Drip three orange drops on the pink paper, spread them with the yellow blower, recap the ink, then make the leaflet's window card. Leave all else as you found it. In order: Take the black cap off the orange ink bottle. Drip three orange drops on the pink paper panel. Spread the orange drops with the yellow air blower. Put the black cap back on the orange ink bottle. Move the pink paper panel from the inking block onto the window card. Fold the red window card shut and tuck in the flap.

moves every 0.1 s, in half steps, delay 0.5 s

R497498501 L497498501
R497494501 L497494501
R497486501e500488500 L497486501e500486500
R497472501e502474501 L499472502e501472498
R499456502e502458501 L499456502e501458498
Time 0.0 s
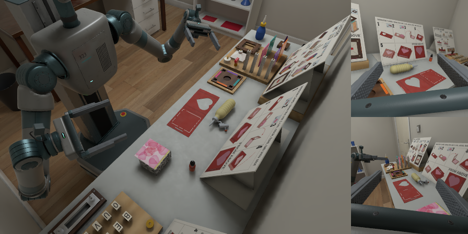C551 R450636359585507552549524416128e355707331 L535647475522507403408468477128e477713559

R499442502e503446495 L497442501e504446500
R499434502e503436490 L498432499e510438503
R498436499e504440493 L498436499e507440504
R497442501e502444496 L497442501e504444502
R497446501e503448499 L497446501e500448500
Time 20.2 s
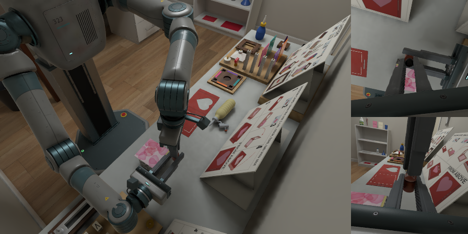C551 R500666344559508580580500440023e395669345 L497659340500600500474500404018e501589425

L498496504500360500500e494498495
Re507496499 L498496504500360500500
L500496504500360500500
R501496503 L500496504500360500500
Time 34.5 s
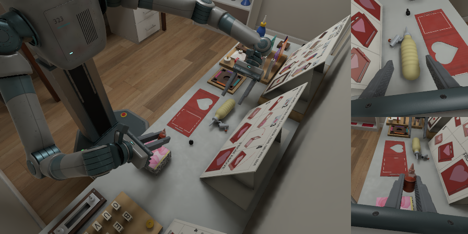C551 R488661357562550560570500429023e379673341 L561681419449564443425500567076e531621513

L472528475500500500497
L483516485
L490506493500500500497
hold
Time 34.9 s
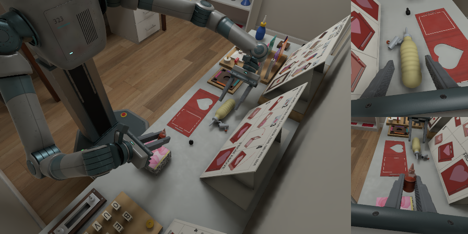C551 R488661357562550560570500429023e379673341 L557685415449564443425500567073e530624511

L497496501500500500497
hold
L499496502500500500497
hold
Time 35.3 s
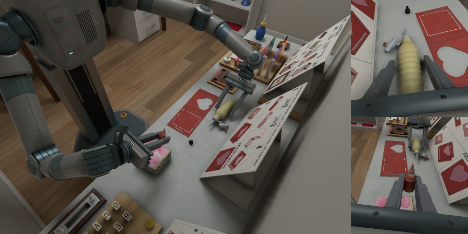C551 R488661357562550560570500429023e379673341 L552692410449564443426500567064e529627508

L498498499501500498497
hold
L497498501500500500497
L497498501
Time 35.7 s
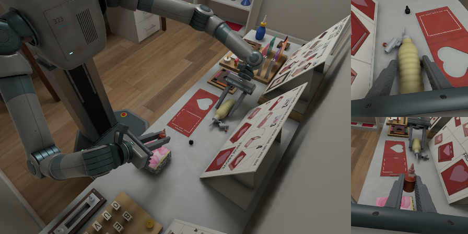C551 R488661357562550560570500429023e379673341 L552692409449564443426500567061e529628508

L497498501500500500497
hold
L497496501500500500497
hold
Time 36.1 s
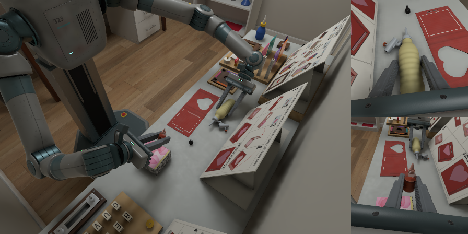C551 R488661357562550560570500429023e379673341 L552692409449565443426500567052e529627508

L497496501500500500497
hold
hold
hold
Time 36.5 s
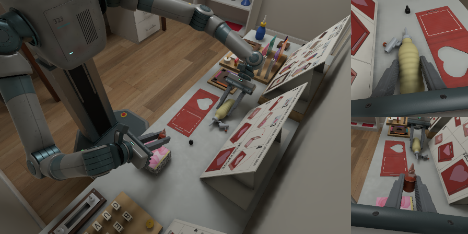C551 R488661357562550560570500429023e379673341 L552692409449564443426500567047e529628508

R497502501506504505509 L496480498501500498500e504488497
R497504501511508510500 L490460493502502496500e509472500
R497510501519516516500 L474434476507506490500
R496514500524520523500 L455416460515510483500
R496516498529524528500 L444402447521512477500
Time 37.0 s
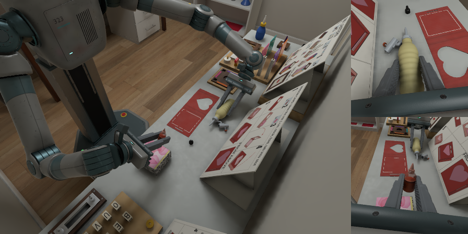C551 R488661357562550560570500429023e379673341 L552692409449564443426500567045e529627508

R496518498530524529500 L439398443521514475500
R496518498530524529500 L436402441521514475500
R498518499530524529500 L433408437521514475500
R498516499530524529500e504510513 L427422430522514473500e504420411
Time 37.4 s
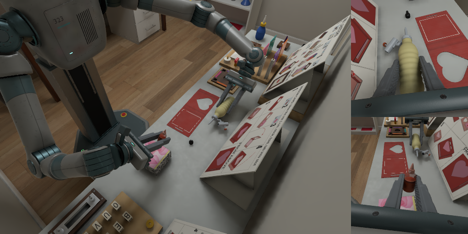C551 R488663358562550560565509425024e378673342 L550685407450567445427501568045e530624509

R497516501530524529500e505512516 L423436426522514473500e499424394
R496516500530524529500 L416454418522514473500e489432383
R497518501530524529500 L414468417521514475500
R497514501526520524500 L423478426520512479500
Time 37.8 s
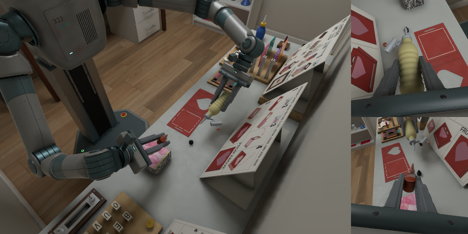C551 R488666357562550561551533421024e377675343 L540669397457580459432502574045e534611504

R497510501520516519500 L441486444515510483500
R497504501510510512500 L463490466
hold
hold
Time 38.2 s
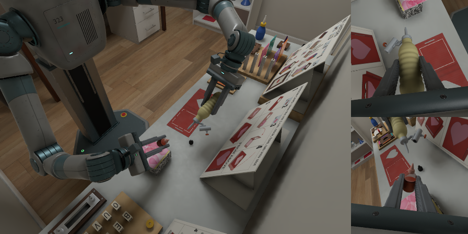C551 R488669357562550561532555423024e378677346 L527659384467591473439501579045e534598489

hold
R499498502500500500500
hold
hold
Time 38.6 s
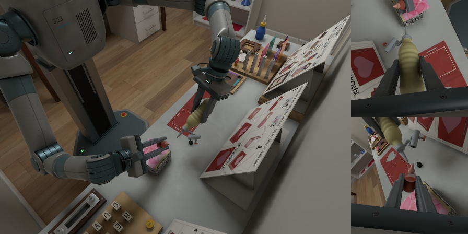C551 R487671357562550561519565427024e377677347 L518657375475595483443500582045e531592473

hold
R500498500
hold
hold
R497498501
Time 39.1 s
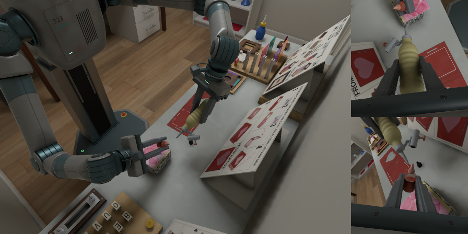C551 R487671357562550560519566427024e377677347 L518657375475595482443500582045e530591472

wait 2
R499498502526520524500
R499498502552540548500e514508512
R499498502572556567500
R499498502575560573500
R498498504576562576500e520508519
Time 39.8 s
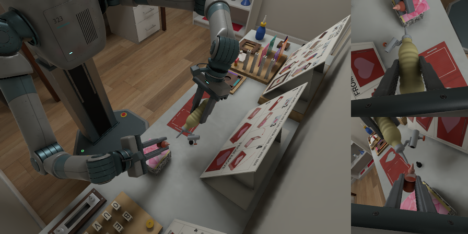C551 R487671357562550560519566427024e377677347 L518657375474595482443500582045e530591472

R498498504576562576500
R498498504579562575500
R498498504579562575500
R499498502579562575500e523506521
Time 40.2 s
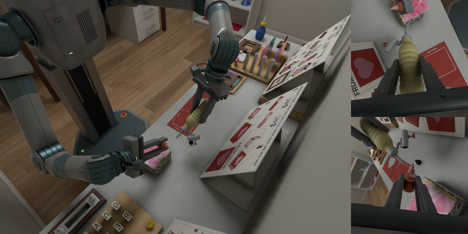C551 R487671356562549561491582443024e378678348 L518657375474595482443500582045e530592472

R499498502578562577500
R501498503578562577500
R499498502573558572500e525504521
R499498502553542551500
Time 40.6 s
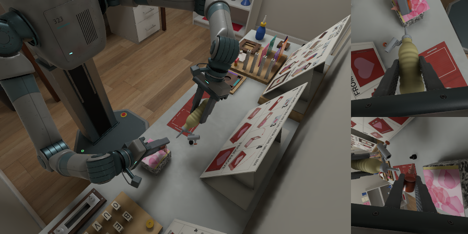C551 R487671357562550560441581494024e381680352 L518657375474595482443500582045e530592472

hold
hold
hold
hold
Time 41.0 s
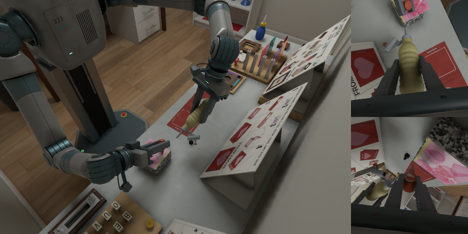C551 R487671357562550560422539549024e383681355 L518657375474595482443500582045e530592472

R499496502500500500500
hold
hold
hold
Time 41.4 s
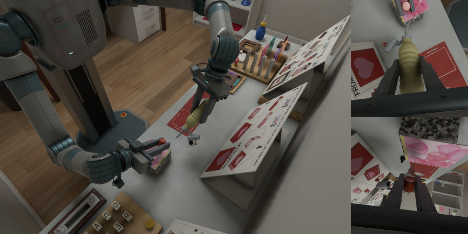C551 R487671357562550560427508568024e386682357 L518657375474595482443500582045e530592472

hold
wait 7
R486498520
R477498533
R477498533
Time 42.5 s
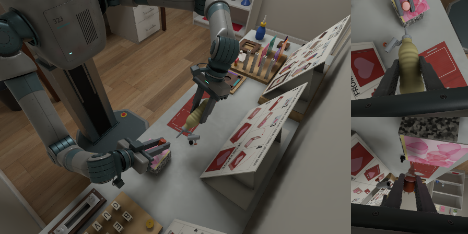C551 R488671357562550560427508568024e386682357 L518657375474595482443500582045e530592472

hold
hold
hold
hold
hold
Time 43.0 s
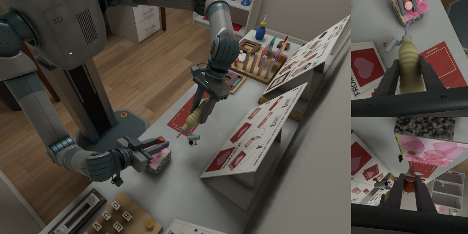C551 R486671359562550560427508568024e384683359 L518657375474595482443500582045e530592472

hold
hold
hold
hold
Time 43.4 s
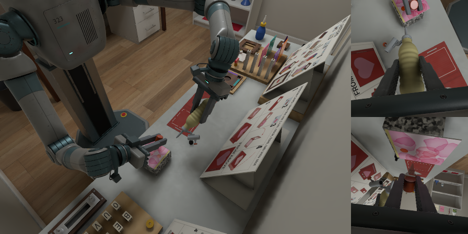C551 R484671361562550560427508568024e383684360 L518657375474595482443500582045e530592472

hold
hold
hold
hold
hold
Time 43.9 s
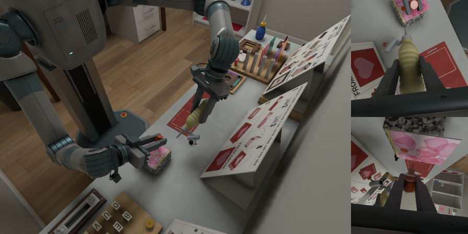C551 R484671361562550560427508568024e383684360 L518657375474595482443500582045e530592472

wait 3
R486498520e481504497
R476498535e463508493
R477498533e463508493
hold
R494498508
hold
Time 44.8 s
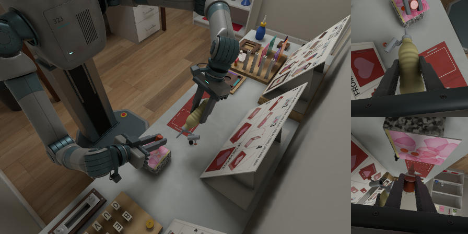C551 R484671361562550560427508568024e383684360 L518657375474595482443500582045e530592472

hold
hold
hold
hold
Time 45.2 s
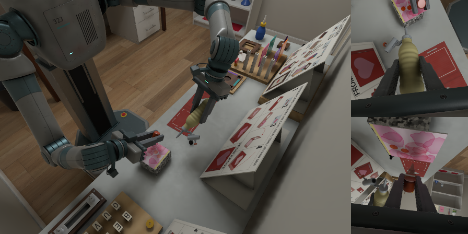C551 R481671366562550560428508568024e378685359 L518657375474595482443500582045e530592472

hold
hold
hold
hold
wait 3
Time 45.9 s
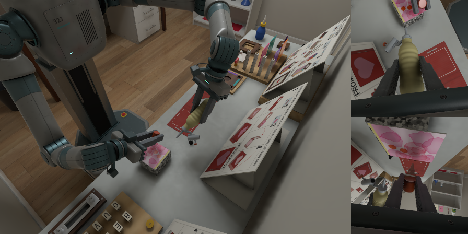C551 R481671366562550561427508568024e377685359 L518657375474595482443500582045e530592472

R499496502473478473509
R499494502445456445500
R500494500422438423500e485488472
R498492499414432417500
R497492501412432416500
R497492501413432414500e486486475
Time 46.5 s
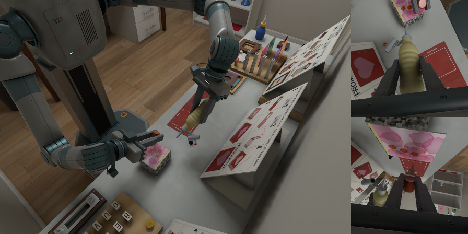C551 R481671366562550560427508568024e377685359 L518657375474595482443500582045e530592472

R498492504413430414500e487488480
R499494502413430414500e492488480
R499494502412430416500
R499494502412432416500
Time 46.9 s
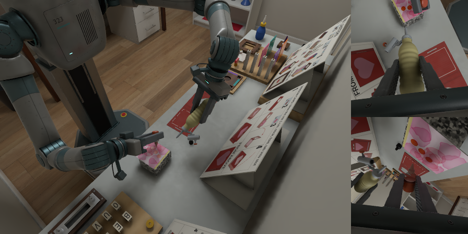C551 R481671366562550561423555533024e375683355 L518657375474595482443500582045e530592472

R497492501413432414500e490486479
R494492499416434418500e488488483 L497498501
R468492484432446435500e470490480 L487506494
R439490470452462454500 L476516486
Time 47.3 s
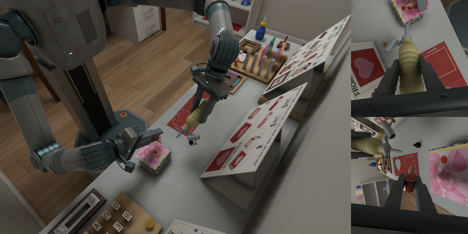C551 R481670366562550561460587470024e372681351 L518657375474595482443500582045e530592472

R412490456467474468500 L459530475
R400490450473478473500 L447540467
R396490448475478474500 L445542466e484522456
R396490448475478474500 L450538471e485514459
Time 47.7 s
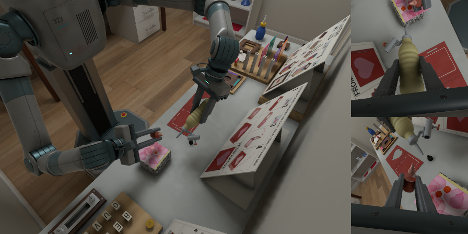C551 R481669366562550561521564426024e369679347 L518657375474595482443500582045e530592472

R395490450474478476500 L462528479e487510467
R395490450472478475500 L471520486e490510475
R399490452474478476500 L484508492e494508486
R408490456478480478500 Le496508494
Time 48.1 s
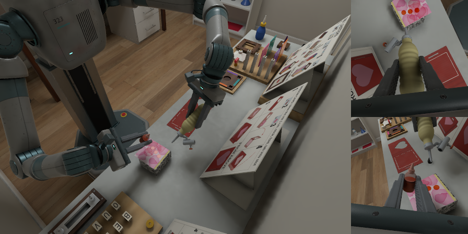C551 R469667359563550560548536420024e358677343 L513661371474595483443500582045e529594468

R436494471485486486500
R467496486
hold
hold
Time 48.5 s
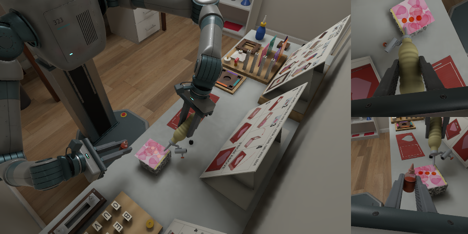C551 R454666351563549560560518422024e342674340 L506667366475595483443500582045e527596463

R499498502498500499500
hold
hold
hold
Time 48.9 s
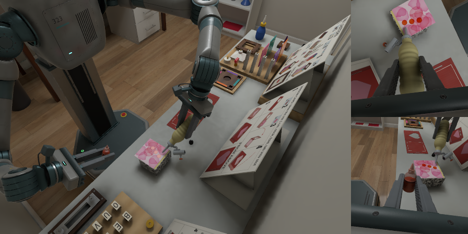C551 R439665344562549561569501428024e332671340 L504668366475595483443500582045e527597462

hold
hold
R500498504 L500498504
hold
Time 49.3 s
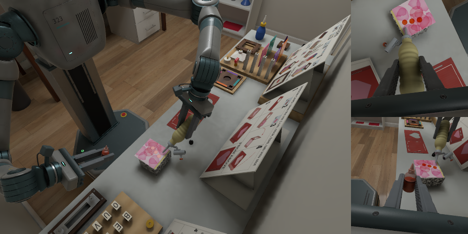C551 R439665344562549561570500428024e331671340 L505668366474595482443500582045e527597462

hold
L501498503
R501498503
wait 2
L496498503500500500490
L496498500500500500490
L492498498500500500490
L490496497500500500490
L488496496500500500490
L489496495500500500490
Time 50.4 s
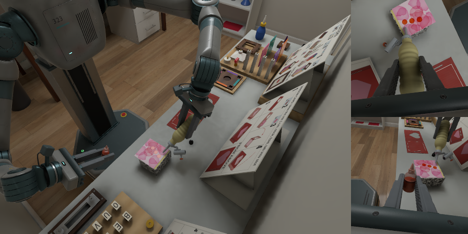C551 R439665344562549561570500428024e331671340 L505668366475595482443500582045e527597463

L491498496500500500490
L493498496500500500490
L496498500500500500490
L496498503498500499490
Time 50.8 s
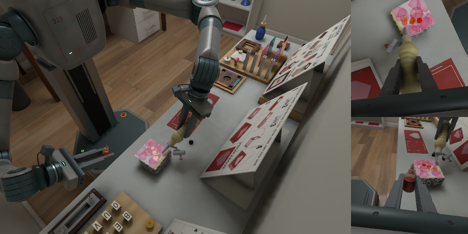C551 R439665344562549561570500428024e331671340 L504668365474595483443500582031e527597462

L498498504498500499490
L500498504500500500490
L501496503500500500500
hold
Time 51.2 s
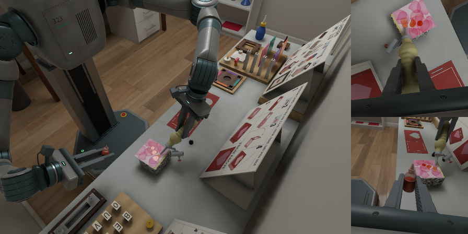C551 R439665344562549561570500428024e332671340 L502668364474595483443500582026e526597460

L498496504500500500509
L499498506
L499498511500500500509
L500498513500500500509
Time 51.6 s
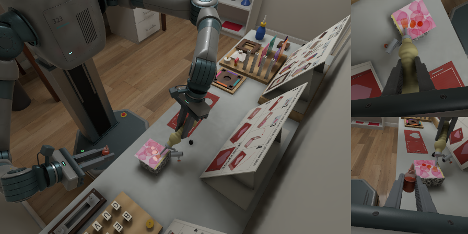C551 R439665344562549561570500428024e332671340 L502668364475595483443500582025e526597461

L498498517500500500509
L498498517500500500509
L497498519500500500509
L498496517
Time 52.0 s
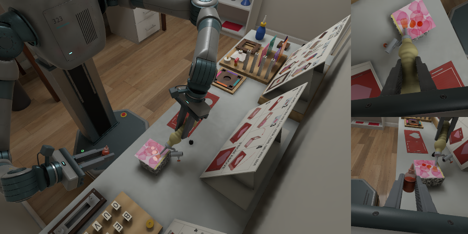C551 R439665344562549561570500428024e332671340 L502668364475595483443500582028e526597460

L498496517500500500509
L498496517
L498498517500500500509
L497498514
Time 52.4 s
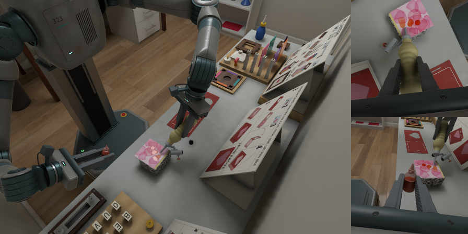C551 R439665344562549561570500428024e332671340 L502668366475595483443500582033e527597462

L499498511500500500509
hold
L500498504500500500509
hold
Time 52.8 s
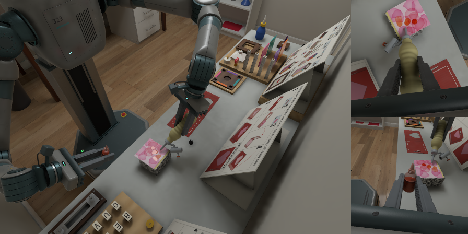C551 R439665344562549561570500428024e331671340 L502668368475595483443500582036e528597465

L500498504500500500509
hold
L501498503498500499509
L499498502
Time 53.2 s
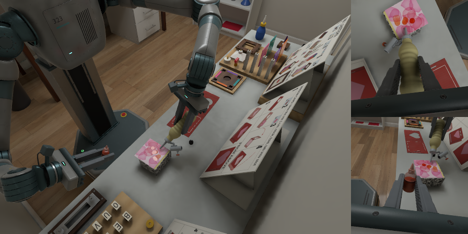C551 R439665344562549561570500428024e331671340 L502668370475595483443500582038e528597466

L499498502500500500490
L497498501
L496498500500500500490
L494496499500500500490
L492496498497500501490
L490496497499500502490
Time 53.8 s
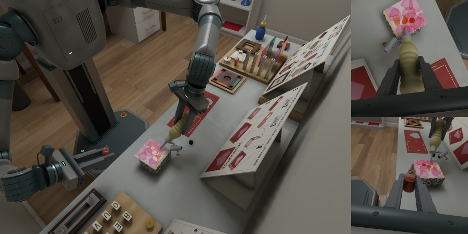C551 R439665344562549561570500428024e332671340 L502668370475595483443500582041e528597466

L488498496500500500490
L489498495500500500490
L491498496500500500490
L494498499498500499490
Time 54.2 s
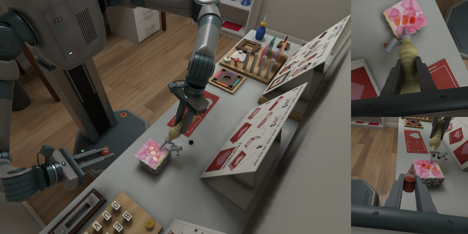C551 R439665344562549561570500428024e332671340 L501668370475595483443500582028e528597466

hold
hold
hold
hold
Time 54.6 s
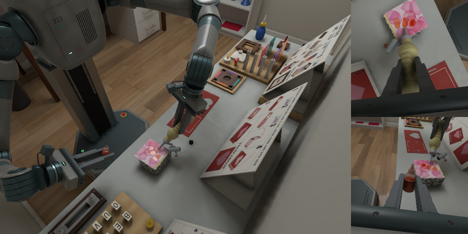C551 R439665344562549561570500428024e331671340 L499668369475595483443500582025e528597465

L500498504500500500509
L498498508
L498496513500500500509
L499496515500500500509
